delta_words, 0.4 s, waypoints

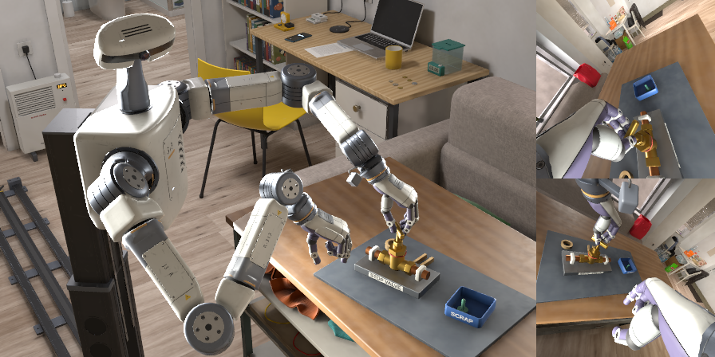R 97 966 1329, 0 100 0, 100 0 3, 28, tips 15 17 124, 15 76 126, 6 43 74, -10 40 66, -22 39 59. L 274 999 1487, 2 100 0, -92 2 39, 5, tips 19 -37 123, 21 -62 126, 4 -53 124, -12 -50 120, -28 -55 109. Base. Camera 1148, -2 49 87, 100 4 0

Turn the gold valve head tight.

R right 0 close 1t500500501m500500500r500500500l501500500 L down 1 away 1 cw 1 close 5t489470484i498525489m500503498r500501500l500500500 B500500500
